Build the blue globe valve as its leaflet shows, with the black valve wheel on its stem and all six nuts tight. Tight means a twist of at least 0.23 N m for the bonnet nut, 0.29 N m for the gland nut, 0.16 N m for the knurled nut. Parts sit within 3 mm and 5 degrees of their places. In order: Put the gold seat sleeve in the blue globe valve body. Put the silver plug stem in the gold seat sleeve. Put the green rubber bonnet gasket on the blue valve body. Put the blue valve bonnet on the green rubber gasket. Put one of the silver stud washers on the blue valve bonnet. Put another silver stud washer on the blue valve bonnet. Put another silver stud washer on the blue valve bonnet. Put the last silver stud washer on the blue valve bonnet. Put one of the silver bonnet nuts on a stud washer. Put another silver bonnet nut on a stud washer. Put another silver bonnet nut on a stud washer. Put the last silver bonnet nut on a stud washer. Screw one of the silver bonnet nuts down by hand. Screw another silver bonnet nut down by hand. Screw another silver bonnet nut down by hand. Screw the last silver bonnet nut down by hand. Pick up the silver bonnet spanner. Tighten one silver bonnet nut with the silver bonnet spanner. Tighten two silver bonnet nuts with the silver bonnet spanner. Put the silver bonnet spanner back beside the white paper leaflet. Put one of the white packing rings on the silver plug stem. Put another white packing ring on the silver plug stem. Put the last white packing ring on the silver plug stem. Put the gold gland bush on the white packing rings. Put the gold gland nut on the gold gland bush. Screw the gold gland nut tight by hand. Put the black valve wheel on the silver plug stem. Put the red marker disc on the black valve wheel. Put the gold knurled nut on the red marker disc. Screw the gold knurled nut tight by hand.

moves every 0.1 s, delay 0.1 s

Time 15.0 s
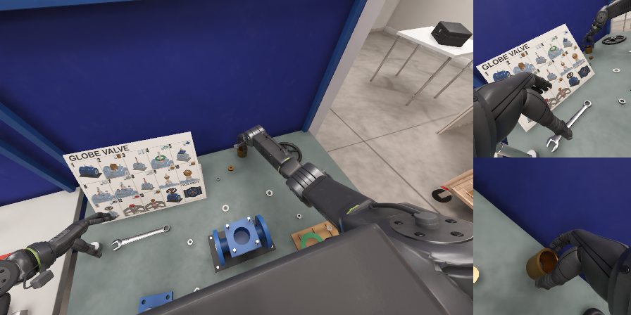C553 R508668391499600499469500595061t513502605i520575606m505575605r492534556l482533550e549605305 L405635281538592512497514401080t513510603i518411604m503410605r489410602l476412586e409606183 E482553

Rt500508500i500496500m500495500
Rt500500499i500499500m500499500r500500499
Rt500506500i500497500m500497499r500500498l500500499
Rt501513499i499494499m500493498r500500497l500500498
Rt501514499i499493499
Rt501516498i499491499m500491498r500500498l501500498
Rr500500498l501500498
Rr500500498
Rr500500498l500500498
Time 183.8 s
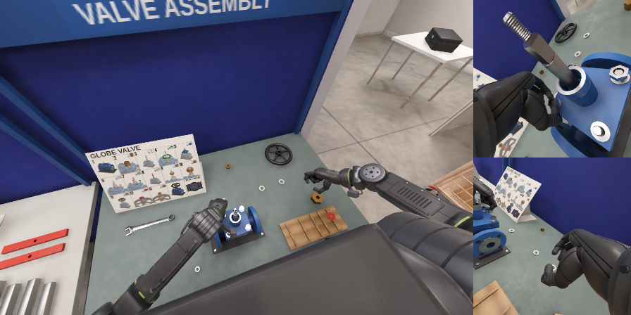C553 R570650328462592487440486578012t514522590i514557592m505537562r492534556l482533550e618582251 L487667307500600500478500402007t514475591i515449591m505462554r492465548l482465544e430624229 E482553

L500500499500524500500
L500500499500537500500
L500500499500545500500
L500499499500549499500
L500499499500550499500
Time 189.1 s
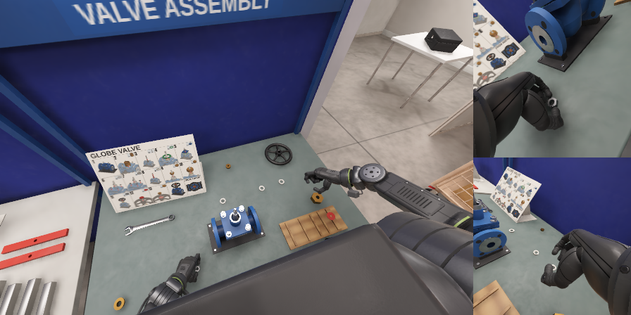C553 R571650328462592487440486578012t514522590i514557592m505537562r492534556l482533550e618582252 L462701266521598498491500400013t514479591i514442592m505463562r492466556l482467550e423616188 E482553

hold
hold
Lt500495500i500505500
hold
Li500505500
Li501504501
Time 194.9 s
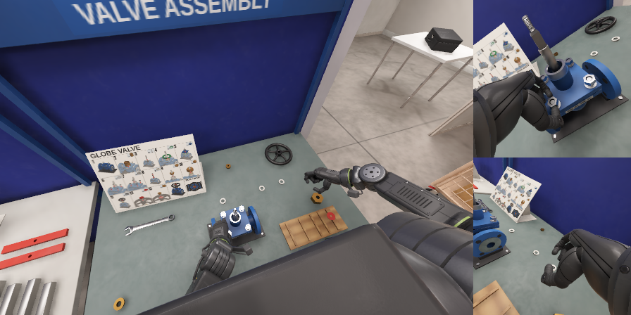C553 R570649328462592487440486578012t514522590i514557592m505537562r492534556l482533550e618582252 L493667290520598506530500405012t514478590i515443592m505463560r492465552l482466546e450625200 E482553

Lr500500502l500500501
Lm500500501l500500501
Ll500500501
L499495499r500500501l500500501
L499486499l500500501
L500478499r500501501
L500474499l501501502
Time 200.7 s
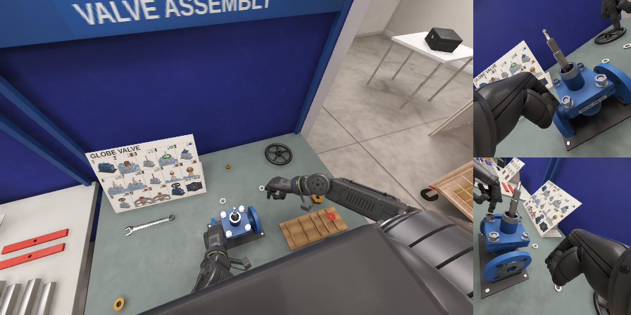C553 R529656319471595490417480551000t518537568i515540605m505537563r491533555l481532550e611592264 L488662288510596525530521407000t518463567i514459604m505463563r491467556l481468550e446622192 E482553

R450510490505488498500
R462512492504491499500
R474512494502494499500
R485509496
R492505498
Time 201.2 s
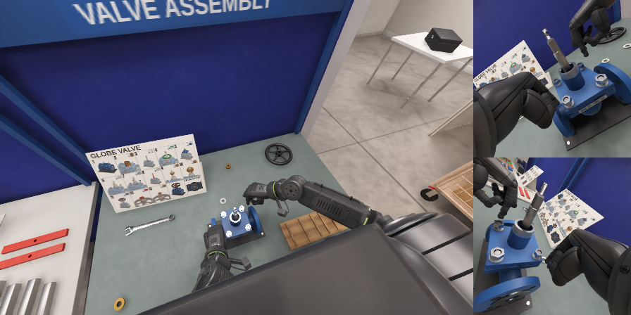C553 R511661316474596491410479537000t518537568i515540605m505537563r491533555l481532550e600605267 L488662288511596525530520407000t518463567i514459604m505463563r491467556l481468550e446622193 E482553

hold
hold
R499500499501500500500
hold
hold
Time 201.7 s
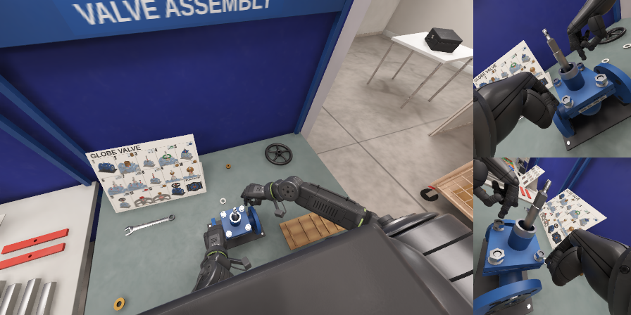C553 R510662316475596492409479537000t518537568i515540605m505537563r491533555l481532550e598606268 L488662288511596525530520407000t518463567i514459604m505463563r491467556l481468550e446622193 E482553

hold
R499502499 L498502499
R498505498 L498505500
R497505493 L501504505
R495503487 L505502509
R492500482 L510500509
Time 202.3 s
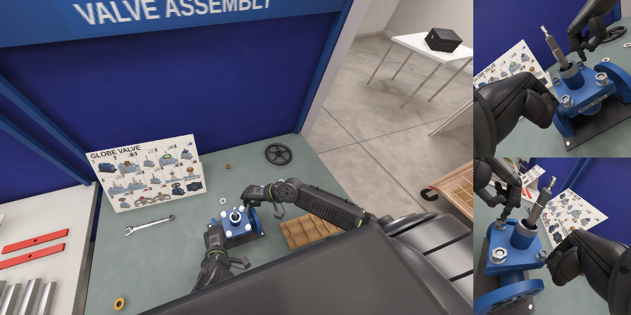C553 R509664315475596492409479537000t518537568i515540605m505537563r491533555l481532550e597607267 L488664289510596525530520407000t518463567i514459604m505463563r491467556l481468550e446622193 E482553

R488500480 L515500505
R484499483 L517500499i500498501
R482499489i499504501 L517500496i500498501
R484499500 L515499492
R490500508 L511500489i500504499
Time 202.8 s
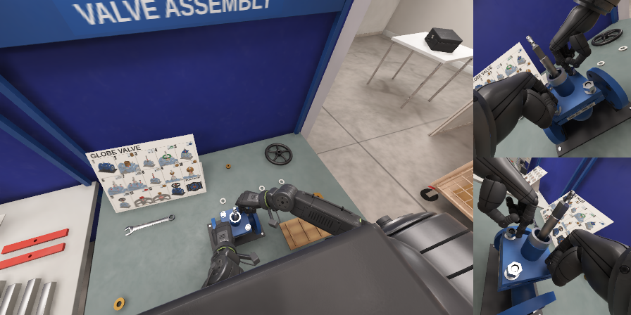C553 R504664309475596492409479537000t518537568i515539604m505537563r491533555l481532550e596609264 L495664291511596525530521407000t518463567i514453607m505463563r491467556l481468550e452623196 E482553

R498500513 L501500487i500506498
R505499515i500501500 L490500489i501506498
R510500514 L482499492i501505498
R514499514i500499500 L476500495500500501500i501506498
R516500508 L478499502i500503499
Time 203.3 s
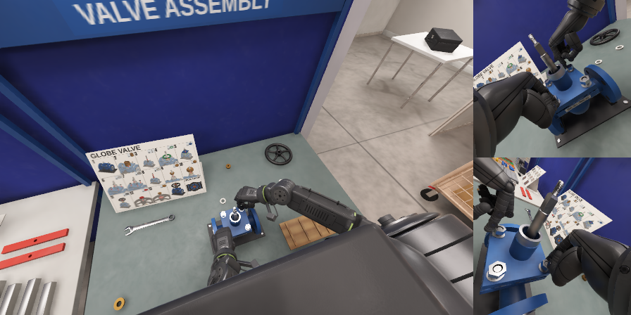C553 R504664315474596492409479537000t518537567i514544606m505537563r491533555l481532550e594610267 L493664286511596525530520407000t518463567i515464603m505463563r491467556l481468550e451622193 E482553

R517500502 L484500507
R511500492i501496499 L493500510i499496501e493504510
R503499485 L501500511i499495502
R494499482 L509499509i499497501
R488499481i500501500 L514499505
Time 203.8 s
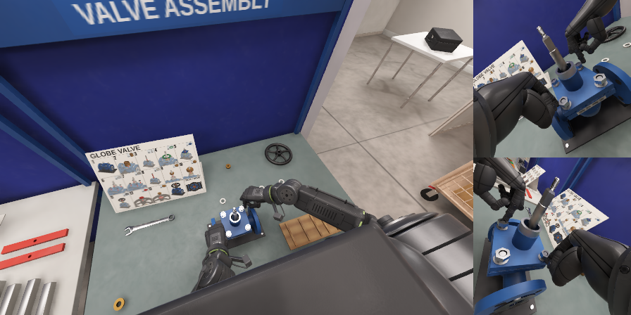C553 R509664314475596492410479537000t518537567i515539604m505537563r491533555l481532550e597607267 L489664290510596525530521407000t518463567i515461604m505463563r491467556l481468550e447623194 E482553

R483499484 L517500500i500499500
R483499489i499502501 L518500496i500499500
R485499499i499506502 L516500491i500502500
R490500508i500502501 L512499488i501505499
R498500513 L501500487i501506498
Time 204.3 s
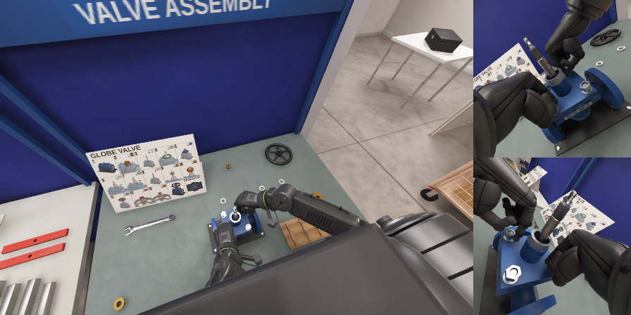C553 R503664310475596492409479537000t518537567i515540604m505537563r491533555l481532550e595610264 L496664290510596525530521407000t518463567i513453606m505463563r491467556l481468550e453623196 E482553

R505499515 L490500488
R510499514 L482500492i500502499
R512499514 L477500495i500501500
R515500508i500496499 L478500502
R516500502i500495498 L483500507i500499501
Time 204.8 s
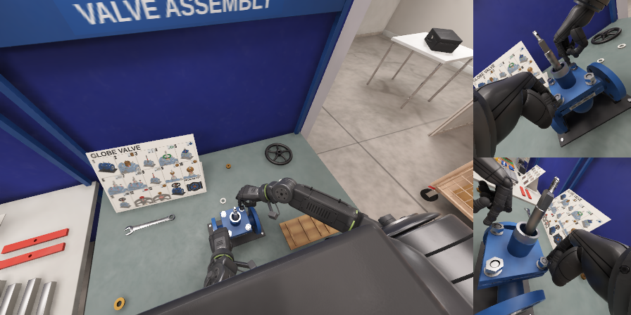C553 R506664316474596492409479537000t518537567i514545606m505537563r491533555l481532550e595609268 L491664286510596525530521407000t518463567i515463603m505463563r491467556l481468550e450622192 E482553

R511500492i500494498 L493500511i500498501
R503500485 L501499512
R494500481i500499500 L509499509
R488500481i500501500 L514499505e509502509
R483499483 L517500499
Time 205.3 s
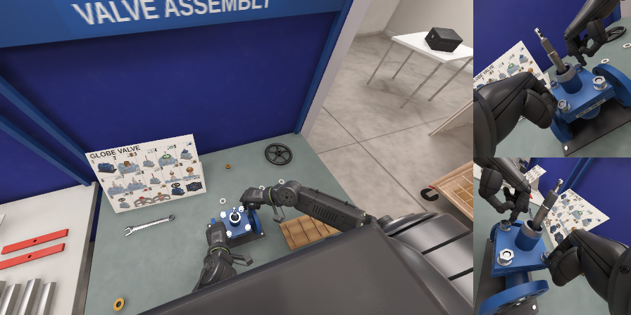C553 R508664312475596492409479537000t518537567i515537603m505537563r491533555l481532550e597607266 L490664290510596525530521407000t518463567i515459605m505463563r491467556l481468550e448623194 E482553

R482499490i500503501 L518500496
R485499500i499503501 L516500491i500504499
R490499508i500502501e489508503 L512500488
R498499513 L501500486i500505498
R505499514 L490500488i500505498
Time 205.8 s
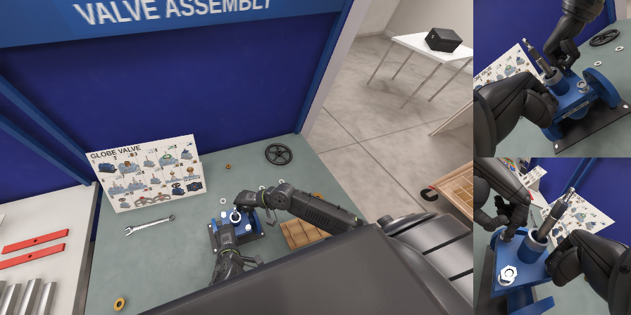C553 R503664311474596492409479537000t518537567i515539604m505537563r491533555l481532550e594611265 L497664288510596525530521407000t518463567i514459605m505463563r491467556l481468550e453623195 E482553

R510500514i499501500 L482499492i500501500
R513500513i500498499 L479500496i500501500
R516500509i500496499 L480500502i500499500
R517500502i501495498 L484500507i499496501
R511500492 L493500510i500498501
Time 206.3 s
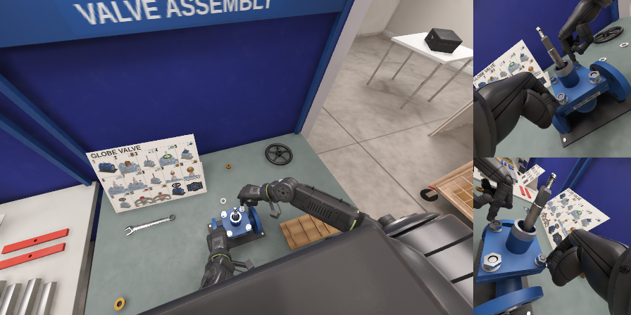C553 R508664316475596492409479537000t518537567i514542605m505537563r491533555l481532550e595609268 L490664287510596525530521407000t518463567i515462604m505463563r491467556l481468550e448622192 E482553

R502499484i500499500 L501499511
R493499481i500501501 L509499509
R488500481i499503501 L514499505
R484499484i499503501 L517500500
R483499490 L518500497
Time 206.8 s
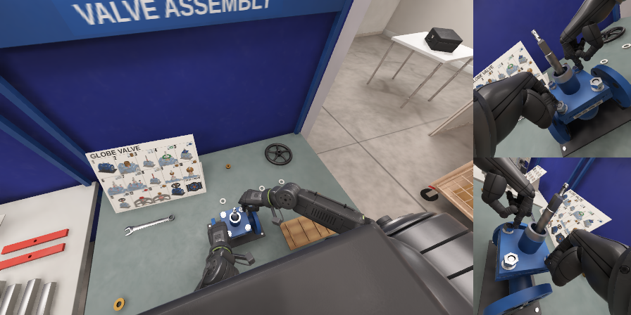C553 R507665310475596492409479537000t518537567i515536603m505537563r491533555l481532550e597608264 L491664291510596525530521407000t518463567i514457606m505463563r491467556l481468550e449623195 E482553

R485499500i500503501 L517500492i500504499e508500499
R490500508i500502501 L512500487
R498500513i500501501 L501500486i500505498
R504499514 L490500488i500503499
R509499514 L482500492i500501500
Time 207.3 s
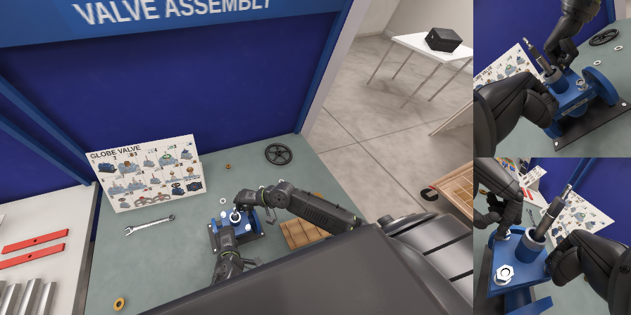C553 R503665312474596492409479537000t518537567i515541605m505537563r491533555l481532550e593611265 L496664287510596525530521407000t518463567i515461604m505463563r491467556l481468550e452623195 E482553

R513499514i500499500 L478500496i500500501
R516500509i500494498 L479500502i499496501
R516500502 L484500507
R510500492 L493499511
R502499485i500499500 L501499512
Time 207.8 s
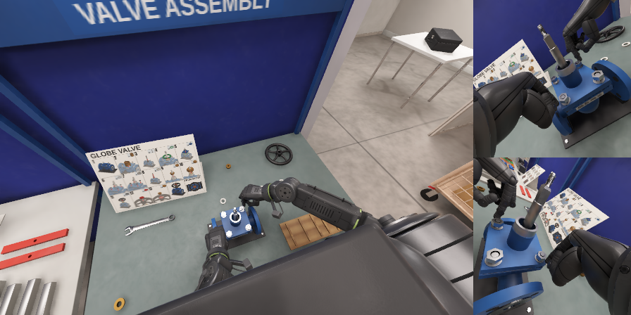C553 R509664316475596492409479537000t518537567i515540604m505537563r491533555l481532550e596608268 L489664287510596525530520407000t518463567i514460604m505463563r491467556l481468550e447622192 E482553

R494499481i500501500 L509499509
R489500482i500499500 L514500504
R484500485i499504502 L517500500i500498501
R483500490 L517500497i500499501
R485499500i499505502 L516500492
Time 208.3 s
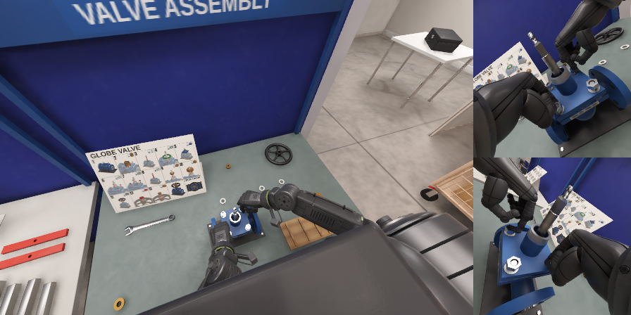C553 R506665309475596492409479537000t518537567i515538604m505537563r491533555l481532550e597608264 L493664291510596525530521407000t518463567i513453606m505463563r491467556l481468550e450623196 E482553

R490499508i500502501 L511500488i501505499
R498499513 L501500487i501506498
R504500514 L490499489i501507498e487498492
R509500514i500499500 L482499492i500502499
R513500513 L478500496
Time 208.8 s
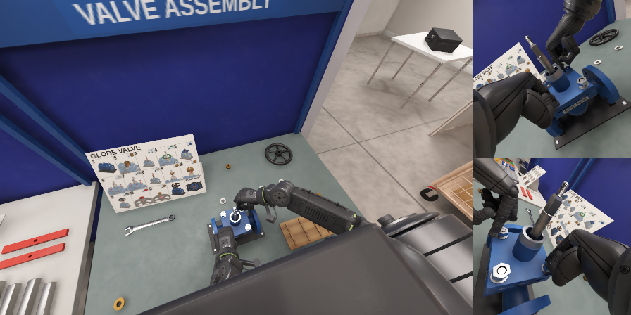C553 R503664313474596492409479537000t518537567i514544606m505537563r491533555l481532550e593610267 L495664287510596525530521407000t518463567i515463604m505463563r491467556l481468550e452622194 E482553

R516500509 L479500502i499498501
R517500503 L483500506i499495502
R512499499 L490500506i500498501
R506499498i500497499 Li500499500
Ri500499500
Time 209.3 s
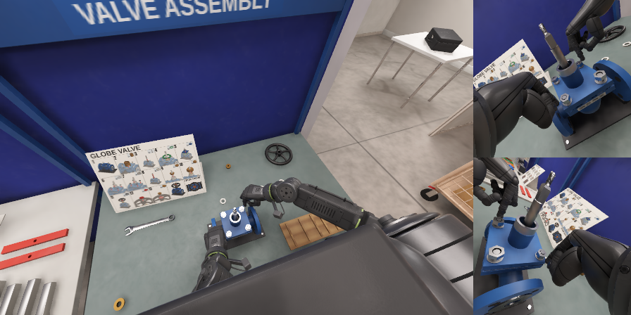C553 R509664316474596492409479537000t518537567i515540605m505537563r491533555l481532550e597607268 L488664288510596525530521407000t518463567i515460605m505463563r491467556l481468550e446622193 E482553

hold
Ri500501500
L499499499
hold
R499500495 L501499502
R497500489i500501501 L503499507500500499500
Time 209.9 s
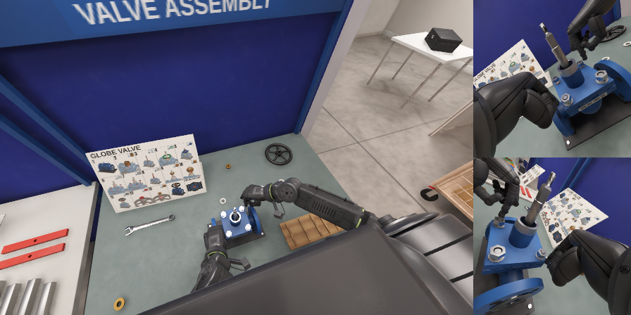C553 R510665316475596492409479537000t518537567i515538604m505537563r491533555l481532550e597607268 L488664288510596525530521407000t518463567i515460604m505463563r491467556l481468550e446622193 E482553

R494501484 L508499509
R490501482 L513499507
R487500483 L516499502
R483499487i499503501 L518499499i499497501
R484500495i499503501 L517499495
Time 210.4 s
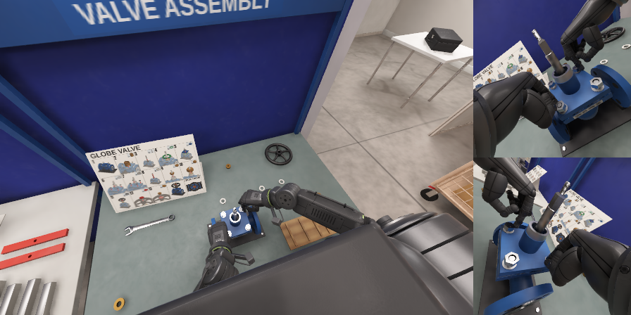C553 R507665310475596492409479537000t518537567i515536603m505537563r491533555l481532550e597608265 L491664291511596525530520407000t518463567i514456605m505463563r491467556l481468550e449623196 E482553

R487500504i499503501 L515500490i500502500
R494499511i500501501e491505505 L506500487i501505499
R502499514 L496500487
R508499514 L485499490i501507498
R511500514 L479500493i501507498
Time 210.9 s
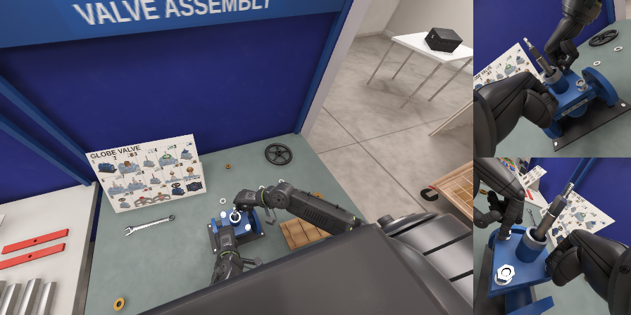C553 R503665312474596492409479537000t518537567i514541605m505537563r491533555l481532550e593611265 L496664287511596525530520407000t518463567i514456606m505463563r491467556l481468550e452623194 E482553

R514500511i500497499 L475500498i500503499e481500497
R516500505i500495499 L479500504i500501500e484502503
R515500497i500495498 L488500509i500499500e490503507
R508500488i501495498 L498499512i499498501
R499499483i500499500 L506499511i499496501
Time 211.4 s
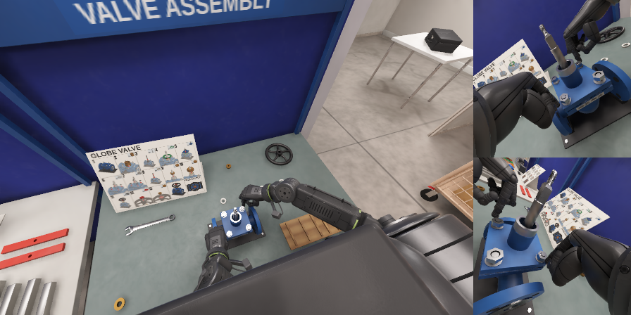C553 R509665316475596492409479537000t518537567i514540604m505537563r491533555l481532550e597608267 L489664287511596525530520407000t518463567i515464603m505463563r491467556l481468550e446622193 E482553

R491499481i500501501 L512499507
R486499483 L515500502
R483500488i499504501 L518500499i499497501
R484500496 L518500495i501504499
R488500505 L515500490
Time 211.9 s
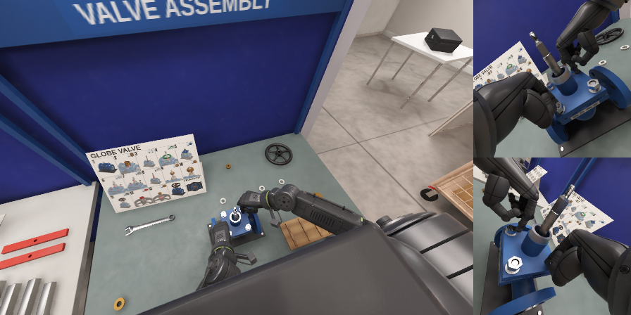C553 R506665309475596492409479537000t518537567i515538604m505537563r491533555l481532550e596609264 L493664291511596525530521407000t518463567i514454606m505463563r491467556l481468550e451624196 E482553

R494499511 L507499487i502510497
R502499513i500501501 L496499486i501507498
R507499514 L486500490i500501500
R512499515i500501500 L480500494i499498501
R515500513i500498499 L480501500
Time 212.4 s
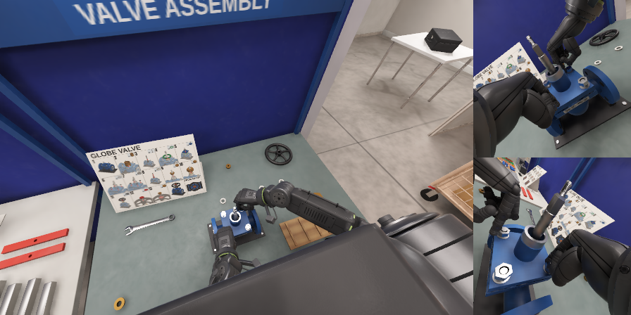C553 R503665313474596492409479537000t518537567i514543605m505537563r491533555l481532550e593611267 L495664287511596525530521407000t518463567i515462604m505463563r491467556l481468550e451622194 E482553

R518500507i500497499 L482500505i499497501
R515500498i500495499 L488500509
R507500488i501495499 L497499511e497504512
R497500482500500500500i500497499 L505500511
R490499481i500499500 L512500507
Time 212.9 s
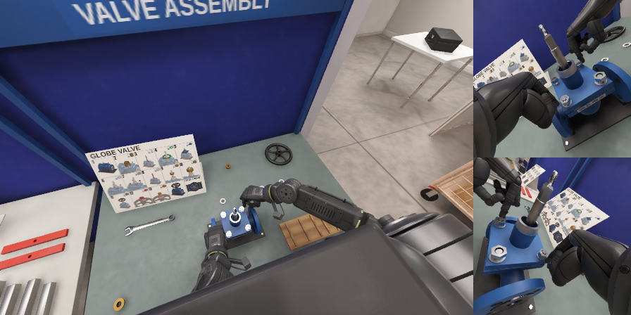C553 R509665315474596492409479537000t518537567i514541605m505537563r491533555l481532550e597607267 L488664289511596524530520407000t518463567i514460605m505463563r491467556l481468550e446623194 E482553

R485499481 L516500502
R483499486i500502501 L517499498
R484500494i499504502 L517499494i501503499
R487500504i499503501 L515500490
R494499511 L507500487
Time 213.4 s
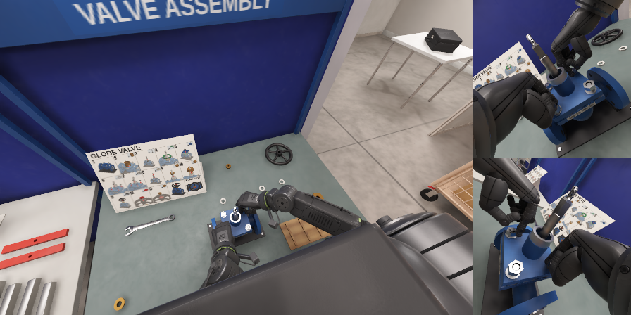C553 R504665309475596492409479537000t518537567i515539604m505537563r491533555l481532550e595610264 L495664291511596525530520407000t518463567i514455606m505463563r491467556l481468550e452624197 E482553

R502499514i500501500 L496500486i500504499
R508499514 L486499489
R511500514 L480499494
R515500512 L479500499i500498501
R518500506i500495499 L482501505i499497501
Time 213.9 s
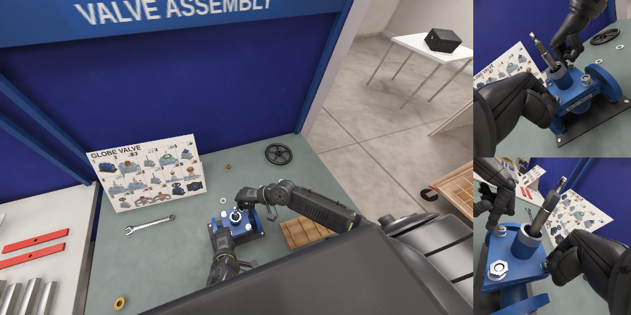C553 R505665315474596492409479537000t518537567i514544606m505537563r491533555l481532550e594610268 L493664286511596525530521407000t518463567i515463604m505463563r491467556l481468550e450622193 E482553

R515500497 L489500509
R508500488 L497500511i500499500
R498499482 L505499510
R491499481i500501500 L511500507e509504510
R485499482i500501500 L516499503e511502507
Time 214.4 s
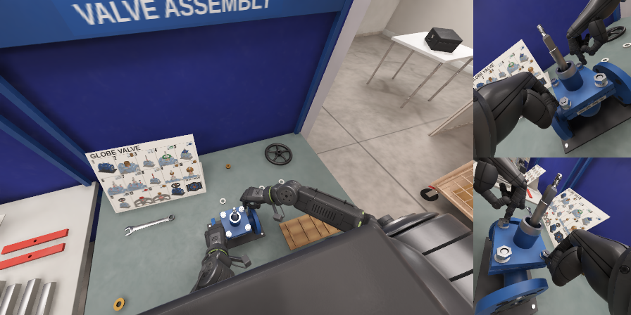C553 R509665314475596492410479537000t518537567i515538604m505537563r491533555l481532550e597607267 L489664290511596525530520407000t518463567i515461604m505463563r491467556l481468550e447623195 E482553

R483499487i500502501 L518499499i500498501
R484500495 L519500494
R488500504i500501501 L516500489i500503499
R495499511i499501500e491506505 L508500486
R502499514 L496500486
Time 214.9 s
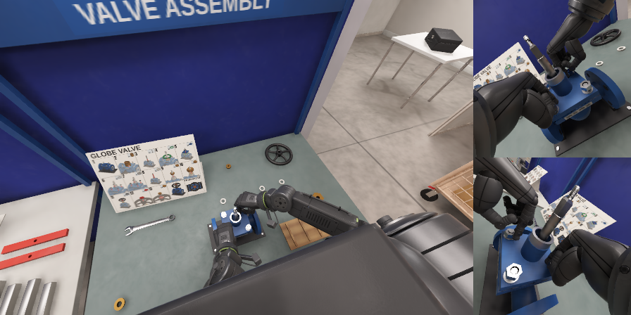C553 R503666310475596492409479537000t518537567i515539604m505537563r491533555l481532550e594610264 L496664290511596525530521407000t518463567i514455606m505463563r491467556l481468550e452623196 E482553

R507499514 L486500489i500503499
R511499515i500501500 L480500494
R516500513 L478500500i500501500
R518500506 L481500505i500499501
R516500497i501496499 L489500509i500498501
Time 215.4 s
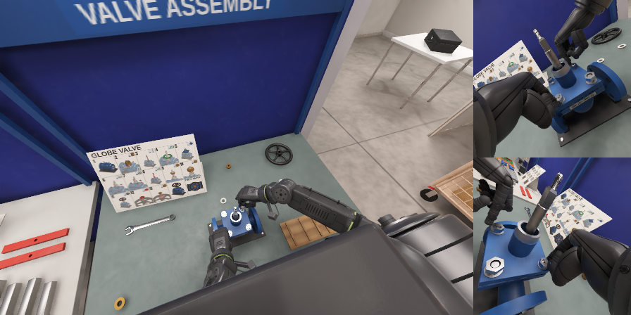C553 R506665316474596492410479537000t518537567i514543605m505537563r491533555l481532550e595610268 L492664286511596525530520407000t518463567i515462604m505463563r491467556l481468550e448622193 E482553

R508500487 L498499511
R498499483 L505499510
R491499481i499501500 L511499507
R485499482 L516500503
R483499487i499502501 L518500499i500501500e512501505
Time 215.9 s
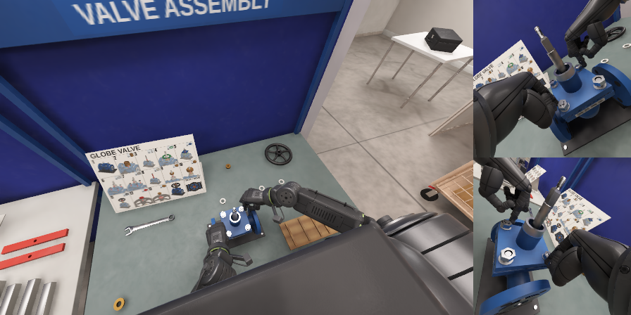C553 R508665312474596492410479537000t518537567i515537603m505537563r491533555l481532550e597608265 L490664290511596525530520407000t518463567i515459605m505463563r491467556l481468550e448623196 E482553

R484499495i499506502 L518500494i500503499
R487500504i500502501 L514500489
R494500511i500501500 L506499486i500505498
R502499514 L496499486i500505498
R507499514 L486500489i500501500
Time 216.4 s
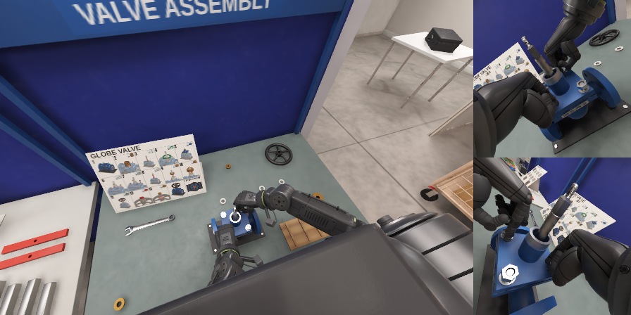C553 R503666311474596491409479537000t518537567i515540605m505537563r491533555l481532550e593611265 L496665288511596525530520407000t518463567i515460604m505463563r491467556l481468550e452623195 E482553

R511499514i500499500 L480500494
R515500511i499500500 L480500499
R517500505 L482500505
R515500501i501495499 L487500506i500498501
Ri501495499 L492500504
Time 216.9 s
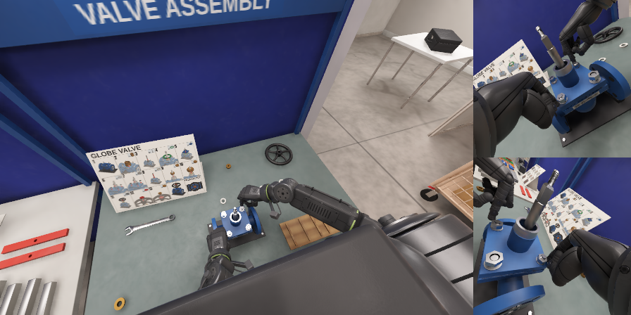C553 R508666316475596492409479537000t518537567i514543605m505537563r491533555l481532550e596609268 L490665287511596525530520407000t518463567i515462604m505463563r491467556l481468550e446622193 E482553

R503499498i500498499 Li500498501
hold
hold
hold
hold
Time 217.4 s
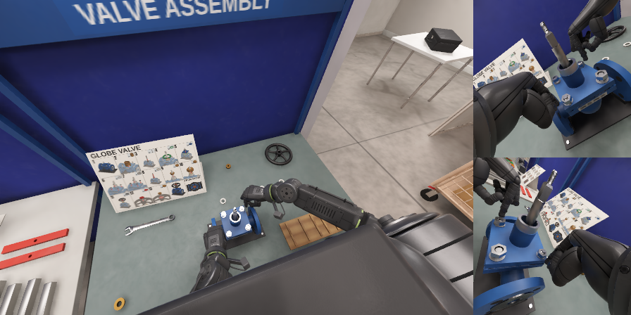C553 R510665316474596492409479537000t518537567i515538604m505537563r491533555l481532550e597607268 L487665288511596525530520407000t518463567i515460605m505463563r491467556l481468550e445623193 E482553

R498500493 L503500504
R495500486 L506500509
R492499481 L511500509
R489499481 L515500505
R485499484i499505502 L517499500
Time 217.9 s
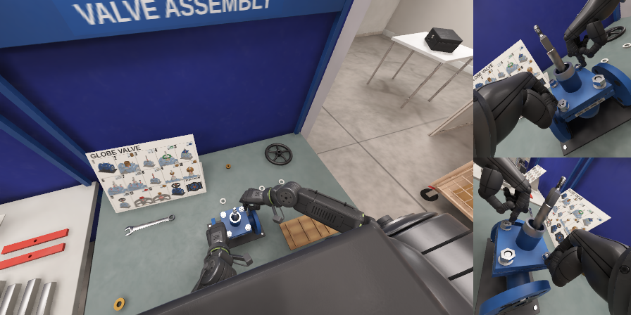C553 R508665312474596492410479537000t518537568i515537603m505537563r491533555l481532550e597608265 L490665290511596524530520407000t518463567i515459605m505463563r491467556l481468550e447623195 E482553

R483500490i499506502 L518499497i500502499e512501503
R485500500i500502501 L516500492500500500500e509500499
R490499508i500501500 L512500488
R498499513 L502500485
R505499514 L491499487i500501500
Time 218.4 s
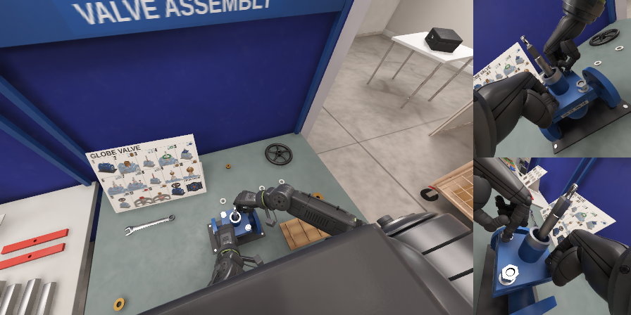C553 R502665311474596491409479537000t518537567i515540604m505537563r491533555l481532550e593611264 L497665288511596525530520407000t518463567i515461604m505463563r491467556l481468550e452623196 E482553

R510499514i500502501 L482500491i500499500
R513500514i499502501 L479500496
R516500509 L480500502
R516500502i500496499 L484500507i499496502
R510500492i501496499 L492500511
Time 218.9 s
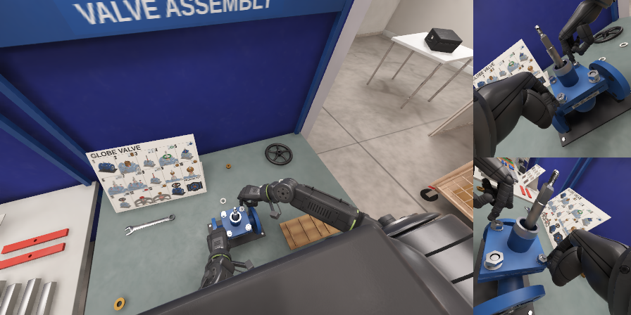C553 R508665316475596492409479537000t518537567i514545606m505537563r491533555l481532550e595609268 L490665286511596525530520407000t518463567i515461604m505463563r491467556l481468550e447622192 E482553

R502500485 L500500512i500499500
R494499481i500497499 L509499509i500501500
R488499481 L514499505
R483499483 L517499500i500498501
R482499489 L518500496i500502500e512500503
